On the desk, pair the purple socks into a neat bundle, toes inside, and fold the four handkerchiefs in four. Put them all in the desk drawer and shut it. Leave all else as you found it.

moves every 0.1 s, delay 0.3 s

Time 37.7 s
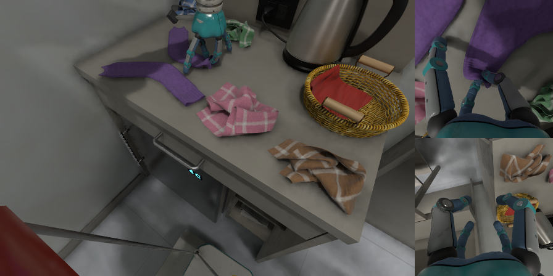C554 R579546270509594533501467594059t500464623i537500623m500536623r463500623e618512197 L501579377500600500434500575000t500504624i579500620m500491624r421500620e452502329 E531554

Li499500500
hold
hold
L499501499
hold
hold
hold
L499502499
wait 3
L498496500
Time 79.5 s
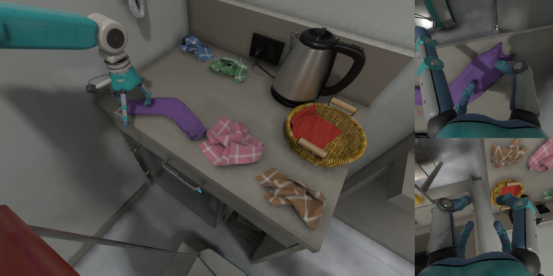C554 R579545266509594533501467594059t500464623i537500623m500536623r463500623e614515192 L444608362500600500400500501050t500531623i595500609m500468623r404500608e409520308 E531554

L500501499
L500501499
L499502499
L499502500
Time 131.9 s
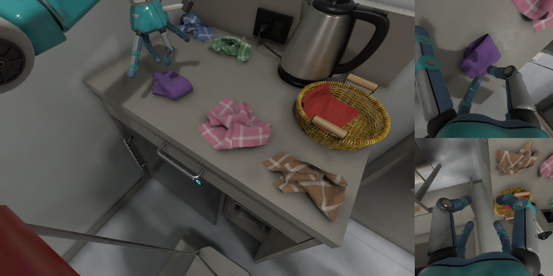C555 R578548266510594532502467594059t500464623i537500623m500536623r463500623e611520191 L472574362513599490576483438021t500517623i596500608m500483623r407500611e431531304 E531554

L503515498504500505500
L503515498504501505500
L502513499504501504500
L502510499503500503500
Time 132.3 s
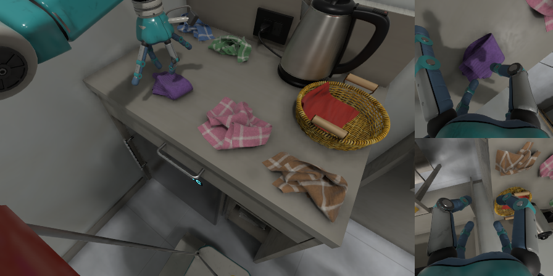C555 R578548266510594532502467594059t500464623i537500623m500536623r463500623e611520191 L473579362508599493577490437033t500524623i596500608m500477623r407500611e432532302 E531554

L501507499502500502500
L501502499501500501500
L500500499
hold
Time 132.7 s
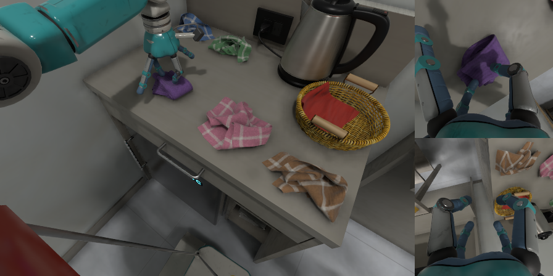C555 R578548266510594532502467594059t500464623i537500623m500536623r463500623e611520191 L474586362501600500577499436034t500524623i596500608m500476623r407500611e434533301 E531554

hold
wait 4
L499500500
hold
L500500500
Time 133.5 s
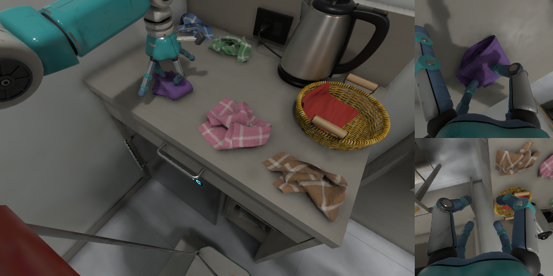C555 R578548266510594532502467594059t500464623i537500623m500536623r463500623e611520191 L474587362500600500577500436034t500524623i596500608m500476623r407500611e434533301 E531554

L500500499
L500500499
L500500499
L500500500
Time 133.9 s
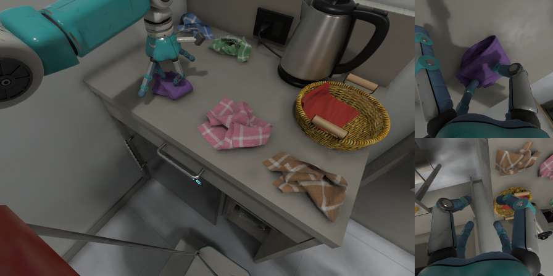C555 R578548266510594532502467594059t500464623i537500623m500536623r463500623e611520191 L474588362500600500577500436034t500524623i596500608m500476623r407500611e434533301 E531554

L500500500
L500500500
L500500499
hold
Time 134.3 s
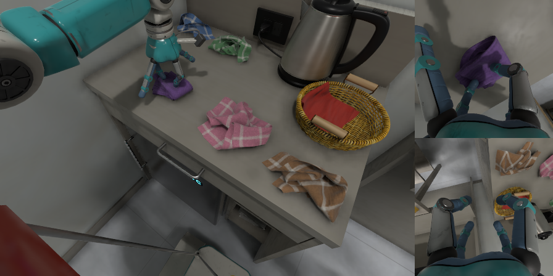C555 R578548266510594532502467594059t500464623i537500623m500536623r463500623e611520191 L474588362500600500577500436034t500524623i596500608m500476623r407500611e434533301 E531554

L499500499
hold
hold
hold
hold
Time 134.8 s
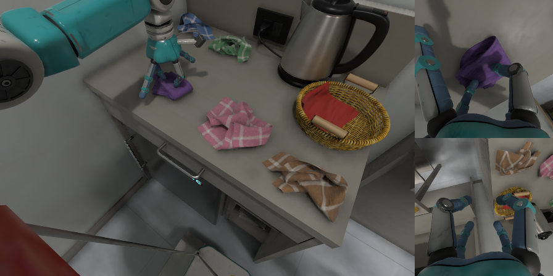C555 R578548266510594532502467594059t500464623i537500623m500536623r463500623e611520191 L474589362500600500577501436034t500524623i596500608m500476623r407500611e434534300 E531554

L498499501
L495499502
L492499504
L489500505
L488500506
L486500506
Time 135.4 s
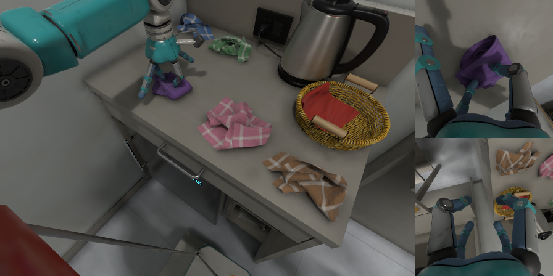C555 R578548266510594532502467594059t500464623i537500623m500536623r463500623e611520191 L474589362500600500577500436034t500524623i596500608m500476623r407500611e434533301 E531554

L486500506
L486500506
L486500507
L486500507
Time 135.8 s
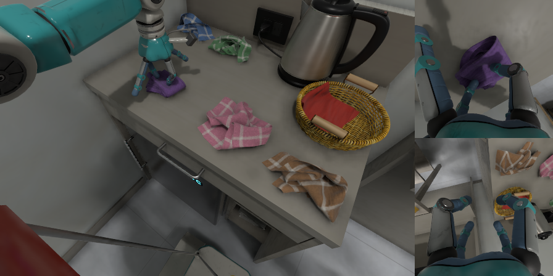C555 R578548266510594532502467594059t500464623i537500623m500536623r463500623e611520191 L468590365500600500577500436034t500524623i596500608m500476623r407500611e432533302 E531554

L486500507
L485500507
L485500507m500499500
L486500506
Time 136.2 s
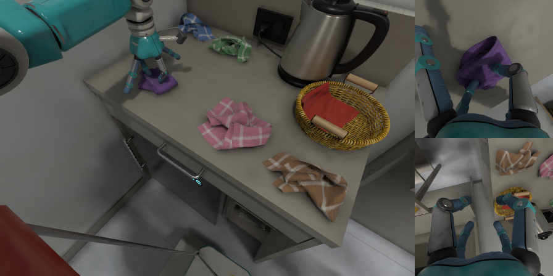C555 R578548266510594532502467594059t500464623i537500623m500536623r463500623e611520191 L462590368500600500577500436034t500524623i596500608m500477623r407500611e429532303 E531554

L486499506
L486499507
L486499507
L486500507
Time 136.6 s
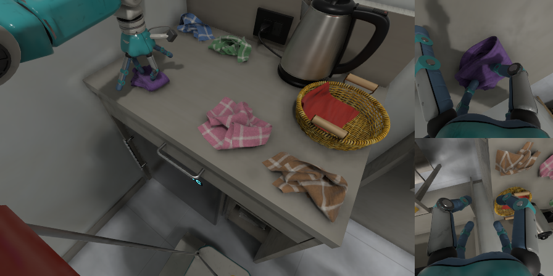C555 R578548266510594532502467594059t500464623i537500623m500536623r463500623e611520191 L456590371500600500577500436033t500524623i596500608m500477623r407500611e426530305 E531554

L487499506m500498500
L488499505
L490500505
L492499504m500498501
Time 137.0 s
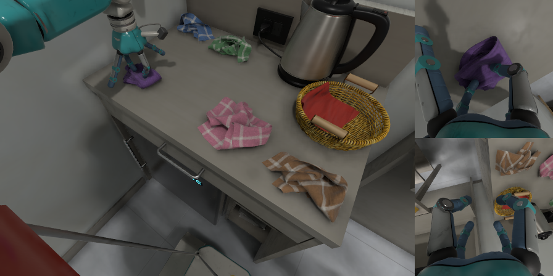C555 R578548266510594532502467594059t500464623i537500623m500536623r463500623e611520191 L450591374500600500577500436033t500524623i596500608m500477623r407500611e424528307 E531554

L495499502
hold
hold
hold
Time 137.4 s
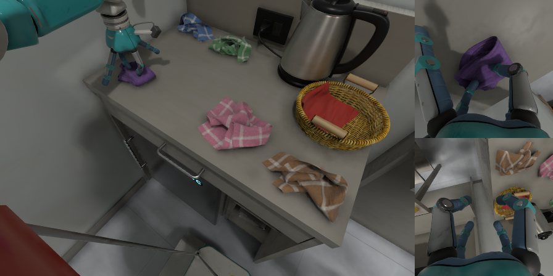C555 R578548266510594532502467594059t500464623i537500623m500536623r463500623e611520191 L446591377500600500577500436034t500524623i596500608m500477622r407500611e423527308 E531554

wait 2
Lm500498501
Lt500499500m500500501
L500492500t500496500m500504500
L500483500m500505500
L501476500t500496500m500505500
L502472500t500499500m500502500
L505477499500503500500t500495498i498500502m500508497r498500498
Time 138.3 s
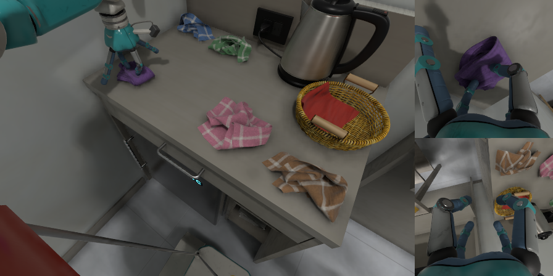C555 R578548266510594532502467594059t500464623i537500623m500536623r463500623e611520191 L445590377500600500577500436033t500523623i596500608m500476623r407500611e422527308 E531554

L509486497500508500500t500499500i500500501m500501500r497500497
L515493494500511501500t500496499i499500501m500506498r498500498
L522495492500512500500t500502501m500498501r497500497
L529495488499512500500t500499500m500503499
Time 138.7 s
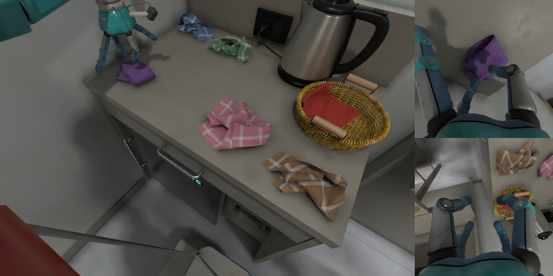C555 R578548266510594532502467594059t500464623i537500623m500536623r463500623e611520191 L447580377500600501576500435023t500518623i596500608m500482623r407500611e421526308 E531554

L534495485499512500500t500501501i501500499m500498501r496500496
L539496484500512500500t500498499m500503499r496500497
L542497482500511500500t500494498i499500500m500508497r498500498
L544497480500512500500t500500501i502500498m500498501r497500497
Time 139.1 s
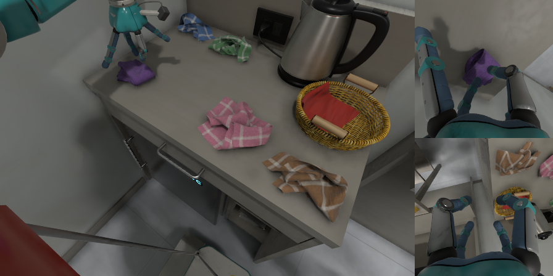C555 R578548266510594532502467594059t500464623i537500623m500536623r463500623e611520191 L456577373500600500563500423019t500517622i595500610m500485622r408500612e424527308 E531554

L545497480500512499500i503500497r498500498
L545497480500512499500i502500498
L544498480500512500500i502500498
L543498480500512500500r499500499
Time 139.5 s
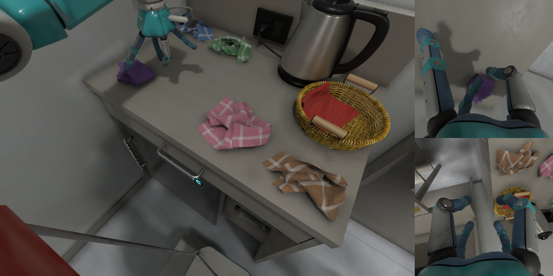C555 R578548266510594532502467594059t500464623i537500623m500536623r463500623e611520191 L474576366499600500548501412011t500513622i592500612m500489621r406500611e432529307 E531554

L540498482499511500500i502500498
L535499484500511500500i502500498
L531501486500511500500i502500498
L526509487500509500500
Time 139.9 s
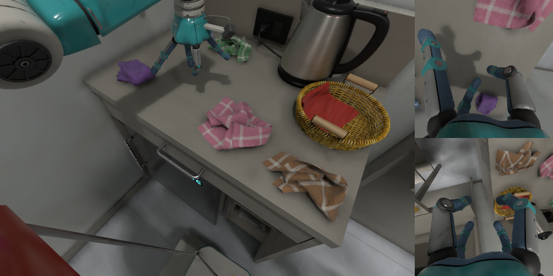C555 R578548266510594532502467594059t500464623i537500623m500536623r463500623e611520191 L494576357500600500531500405020t500516624i592500612m500483623r404500609e442529306 E531554

L521518490500507499500
L516520492500505499500
L512517494500504500500
L507510496
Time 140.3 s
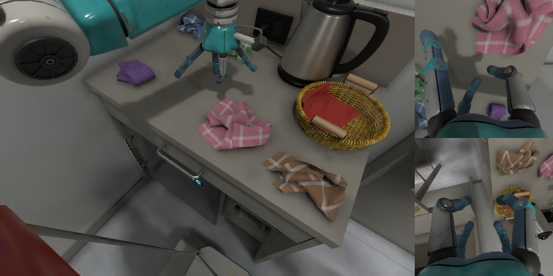C555 R578548266510594532502467594059t500464623i537500623m500536623r463500623e611520191 L508578350499600500516500401020t500517624i590500614m500483623r404500608e452528305 E531554

L502503498
hold
hold
L499501499
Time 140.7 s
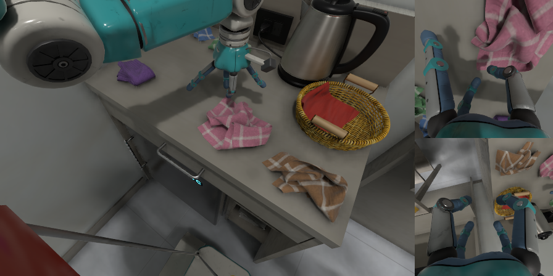C555 R578548266510594532502467594059t500464623i537500623m500536623r463500623e611520191 L514586348499600500510500400020t500517624i590500614m500483623r404500608e456528303 E531554

L499504499
L500507499
L500508499
L500508499
L500508499
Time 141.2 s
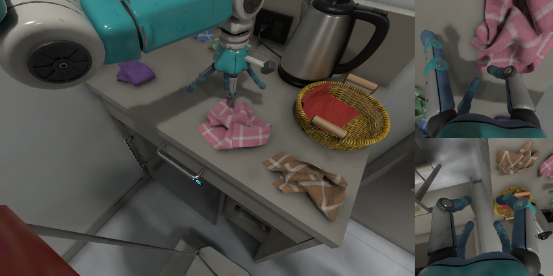C555 R578548266510594532502467594059t500464623i537500623m500536623r463500623e611520191 L514587348500600500510500401020t500517624i590500614m500483623r404500608e456528303 E531554

L500507499
L500505500
hold
hold
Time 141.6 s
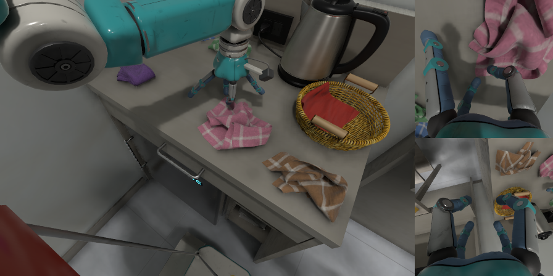C555 R578548266510594532502467594059t500464623i537500623m500536623r463500623e611520191 L514591347500600500510500400020t500517624i590500614m500483623r404500608e457528303 E531554

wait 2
L499499499
L499500499
L499501499
L500502499
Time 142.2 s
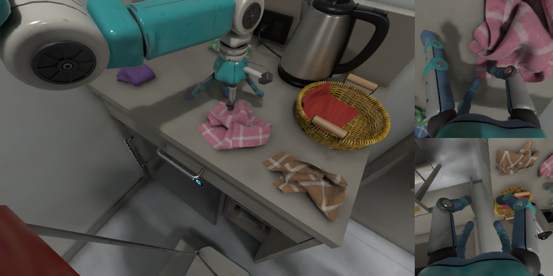C555 R578548266510594532502467594059t500464623i537500623m500536623r463500623e611520191 L514593348500600500510500400020t500517624i590500614m500483623r404500608e458528303 E531554

L500502500
L500501500
L500502499
Lt500501500
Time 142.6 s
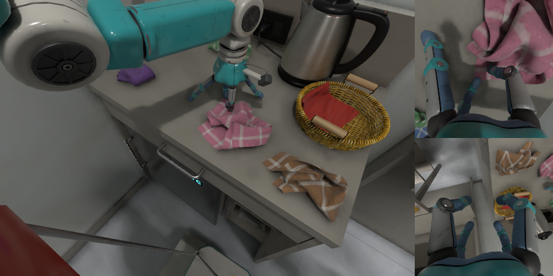C555 R578548266510594532502467594059t500464623i537500623m500536623r463500623e611520191 L514594347500600500510500401020t500517624i590500614m500483623r404500608e458528302 E531554

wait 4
Lt500496500i506500495m500504500
hold
hold
Lt500496501m500504501
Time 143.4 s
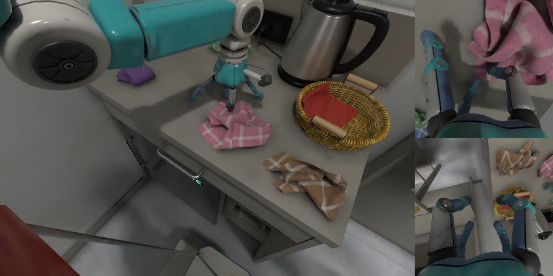C555 R578548266510594533502467594059t500464623i537500623m500536623r463500623e612520191 L514594348500600500510500400019t500516623i590500614m500484623r404500608e459527303 E531554

hold
L499502499t500497501m500504501
Lt500496500m500504500
Lt500496500m500504500
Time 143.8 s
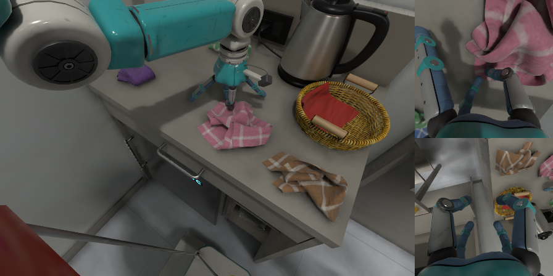C555 R578548266510594533502467594059t500464623i537500623m500536623r463500623e611520191 L514594348500600500510500400007t500510623i596500609m500489623r404500608e459527303 E531554

L499501499t500496500m500504500
Lt500497501m500504501
L498502499t500496501m500505503
Lt500495500m500506502
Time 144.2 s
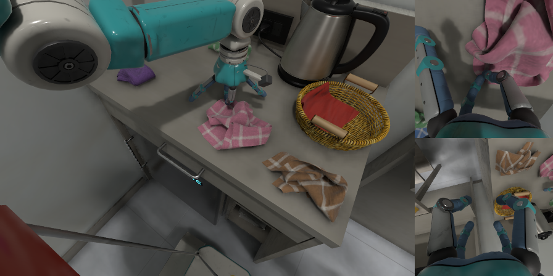C555 R578548266510594533502467594059t500464623i537500623m500536623r463500623e611520191 L514594348500600500510500400000t500505622i596500609m500494622r404500608e459527303 E531554

L498503499t500495497m500509498
Lt500485491i498500501m500518490r503500503
L498503499t500478486i496500504m500527483r505500504
Lt500476485i495500504m500530480r505500504
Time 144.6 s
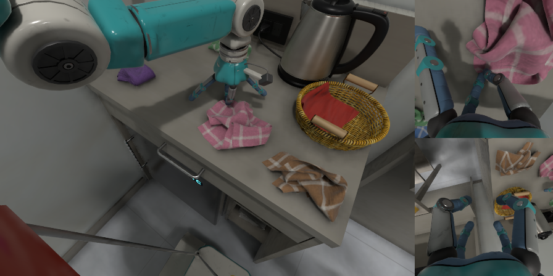C555 R578547266510594533502467594059t500464623i537500623m500536623r463500623e612520191 L514593348500600500510500400000t500506626i596500609m500497626r404500608e458528303 E531554

L498502499i495500504r505500504
Li495500504m500530479r505500504
Li495500504r505500504
Li494500504r506500504
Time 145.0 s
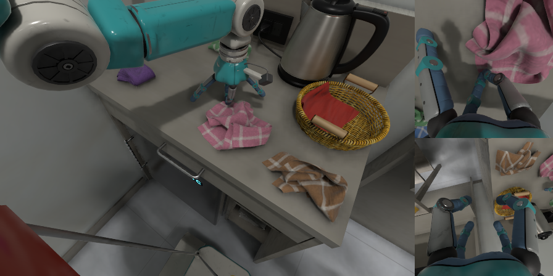C555 R578548266510594533502467594059t500464623i537500623m500536623r463500623e611520191 L514593348500600500510500400000t500505625i592500612m500498626r408500612e458528303 E531554

Li494500504r506500504
Li497500502r506500504
Li496500502r506500503
Lr504500502
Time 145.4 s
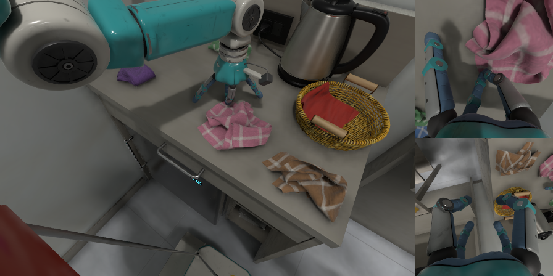C555 R578548266510594533502467594059t500464623i537500623m500536623r463500623e611520191 L514593348500600500510500400000t500505626i586500617m500498626r414500617e458528303 E531554

hold
Li497500502r503500501
Li496500502
Li497500501r503500501
Li499500500r502500501
Li499500500
Li498500501
L499498499
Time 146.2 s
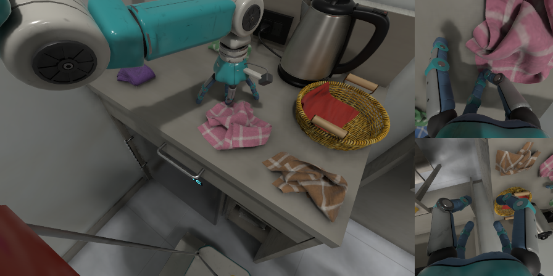C555 R578548266510594533502467594059t500464623i537500623m500536623r463500623e611520191 L514593348500600500510500400000t500505626i577500621m500498626r424500621e458527303 E531554

L499496498
L499493498
L499488498t500478485
L499485497
L500483497
L500483498t500499498i506500497m500501498r494500497
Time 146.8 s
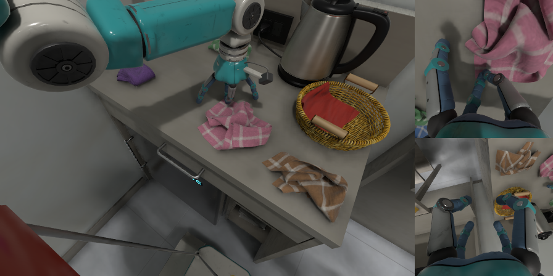C555 R578548266510594532502467594059t500464623i537500623m500536623r463500623e611520191 L514592347500600500510500400000t500504625i576500622m500497627r424500622e458528302 E531554

L500484498i512500493m500500496r488500493
L499487498i515500491m500501496r485500491
L500489498t500496498i513500491m500504496r487500492
L500493498t500496498
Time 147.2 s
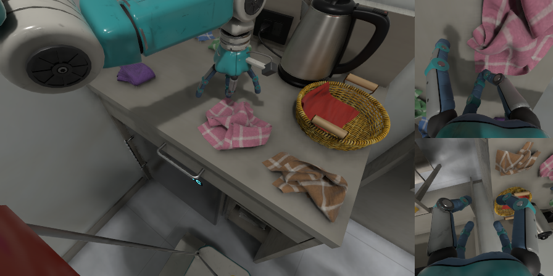C555 R578548266510594532502467594059t500464623i537500623m500536623r463500623e611520191 L514585346500600500510500400000t500504625i576500622m500496627r424500621e456528302 E531554

L500496499i504500497m500506497
Lm500505497r498500499
Lt500497498
Lr499500499
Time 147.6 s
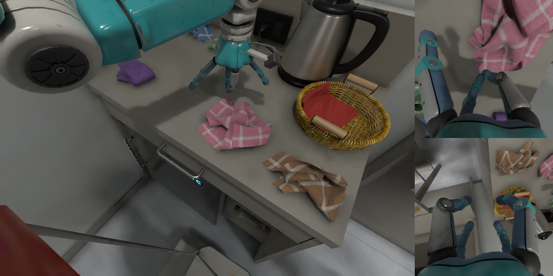C555 R578548266510594532502467594059t500464623i537500623m500536623r463500623e612520191 L514581346500600500510500400000t500504624i591500612m500494625r408500612e455529302 E531554

Lm500506497
Lt500497498i499500501m500507496r499500499
Li498500502
Li497500502r499500499
Lt500496498m500507496r500500499
L500499499500501500500t500498498i499500500m500505496r498500499
L499501499500502500500t500506500i503500498m500496499r497500497
L499502498500504500500t500517500i505500496m500484500r494500495
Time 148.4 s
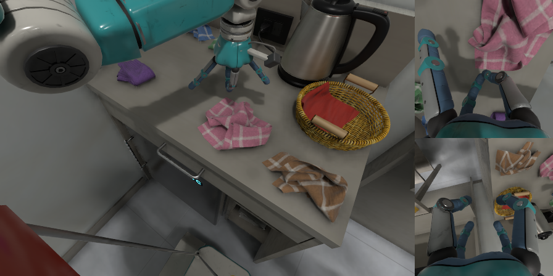C555 R578548266510594532502467594059t500464623i537500623m500536623r463500623e611520191 L514581346500600500510500400000t500504623i592500612m500495624r409500613e455529302 E531554

L498504498500506500500t500523501i505500496m500479500
L498505498500508500500t500517500
L498506498500509500500i503500497
L498507497500509499500
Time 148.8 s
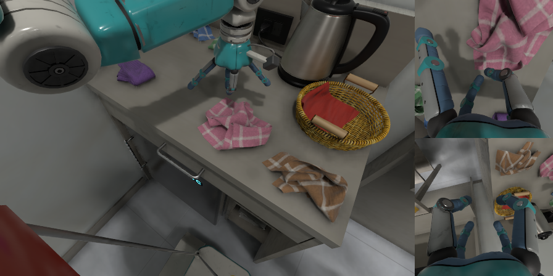C555 R578548266510594532502467594059t500464623i537500623m500536623r463500623e611520191 L514582345500600500505500400013t500514623i594500611m500488623r406500610e455529302 E531554

L498507498500509499500m500499500
L498506498500509500500t500499500
L499506498500507500500
L499507499500505500500
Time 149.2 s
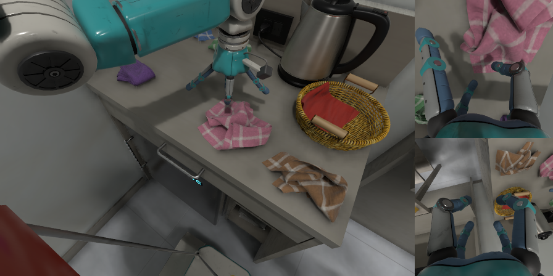C555 R578548266510594532502467594059t500464623i537500623m500536623r463500623e611520191 L513586344500600500492500400040t500527623i593500611m500474623r404500609e454529302 E531554

L499507499
L499506499
L500506498
L499505499
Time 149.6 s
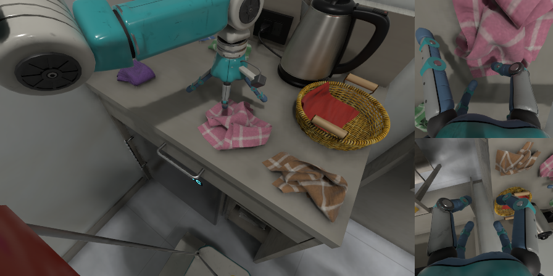C555 R578548266510594532502467594059t500464623i537500623m500536623r463500623e611520191 L512589344500600500482500402039t500526623i593500611m500474623r404500609e453529302 E531554

L500503499
L500502499
hold
hold
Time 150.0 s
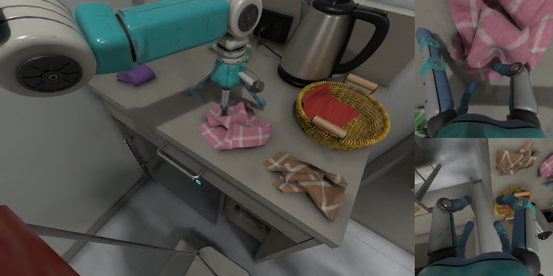C555 R578548266510594532502467594059t500464623i537500623m500536623r463500623e611520191 L512592344500600500482500402038t500526623i593500611m500474623r404500609e454530302 E531554

hold
L500499500
L500501500
L500502500
L499502499
L500502499
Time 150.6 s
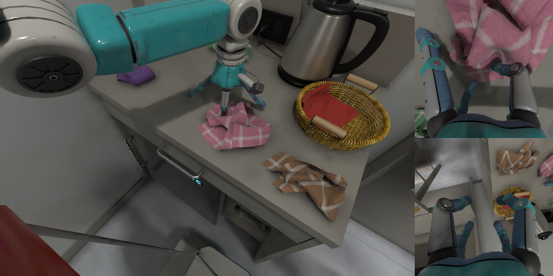C555 R578548266510594532502467594059t500464623i537500623m500536623r463500623e611520191 L512593344500600500482500402038t500526623i593500611m500474623r404500609e454530302 E531554

L500503499
L499504499
L499503499
hold
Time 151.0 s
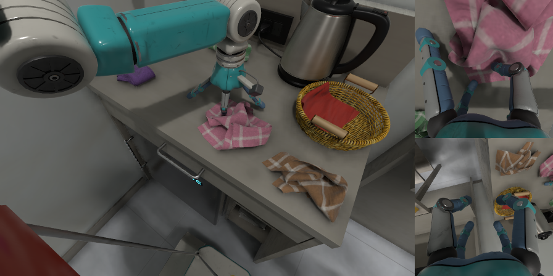C555 R578548266510594532502467594059t500464623i537500623m500536623r463500623e611520191 L513594344500600500482500402038t500526623i593500611m500474623r404500609e454530302 E531554

hold
hold
Lt500501501
Lm500498501
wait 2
Lt500494501m500505501
Lt500489500m500511500
Lt500494500m500505500
Lt500496498i502500498m500507497r501500501
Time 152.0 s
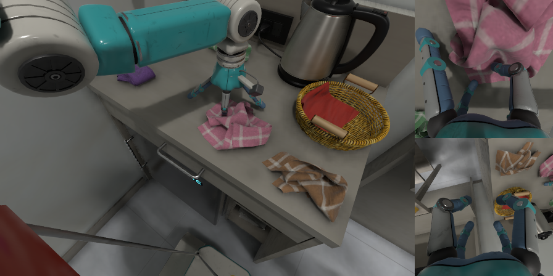C555 R578548266510594533502467594059t500464623i537500623m500536623r463500623e612520191 L513594344500600500482500402037t500525623i593500611m500475623r404500609e455529302 E531554

L498502499t500493497i499500501m500511495r504500503
Li496500503r507500505
L499501499i495500504
L500501499i495500504m500504499r505500504
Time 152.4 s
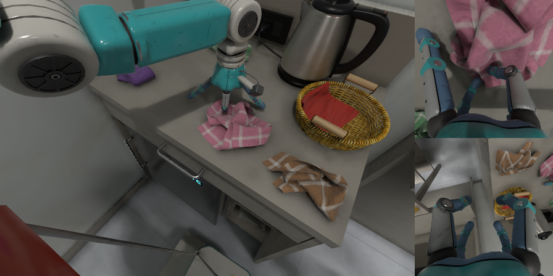C555 R578548266510594533502467594059t500464623i537500623m500536623r463500623e611520191 L513594344500600500482500402018t500515622i593500611m500484621r404500609e455529302 E531554

L500501499t500499500i495500504r506500504
L499502500m500502500
Lm500503499r506500504
Lt500500501r506500503
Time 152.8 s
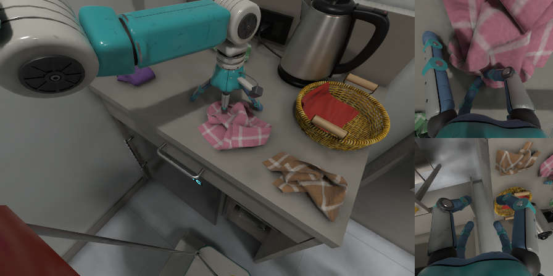C555 R578547266510594533502467594059t500464623i537500623m500536623r463500623e612520191 L513595344500600500482500402003t500509619i588500615m500492618r411500614e455530301 E531554

Lt500499501r506500503
L499502499r506500503
Lr505500502
Lm500503499r504500502
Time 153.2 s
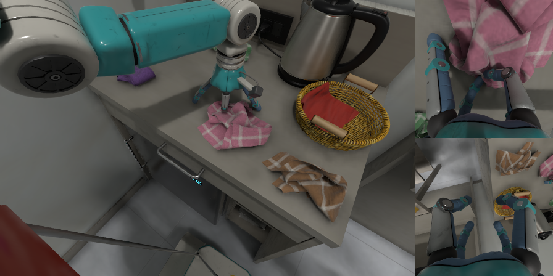C555 R578548266510594533502467594059t500464623i537500623m500536623r463500623e612520191 L513595344500600500482500402001t500508619i585500617m500493618r418500619e455530302 E531554

Lm500503500
Lm500502500
Lt500501501m500501500
L499503499t500502501i501500499m500499501r499500500
Lt500503502i502500499m500498502r497500499
Lt500500501i503500498m500502500r494500497
L499501499t500495498i501500499m500509496
Lt500490494m500515490r499500499
L499501499t500490494i499500501m500516490r502500501
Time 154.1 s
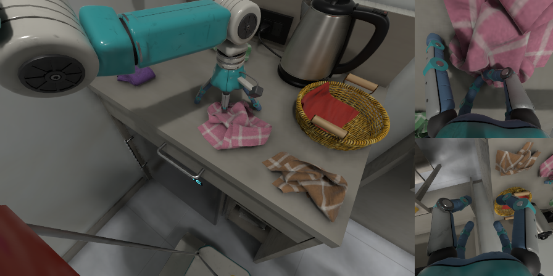C555 R578548266510594533502467594059t500464623i537500623m500536623r463500623e612520191 L513595344500600500482500402001t500507619i586500617m500493619r422500621e455530302 E531554

L499500499i496500502r504500502
Lt500490494i495500503r504500502
Li497500502
L499501499i496500502m500516489r503500501
hold
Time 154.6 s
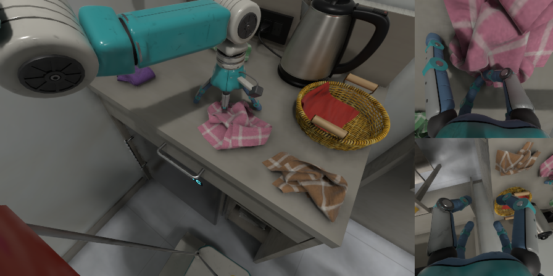C555 R578548266510594532502467594059t500464623i537500623m500536623r463500623e611520191 L513595344500600500482500402000t500507620i584500618m500494619r421500620e455530302 E531554

Li498500501
Li498500501
Li497500501
Li498500501
L500498500i498500501
L499497499i498500501
L499494499
L499491498
L500488499
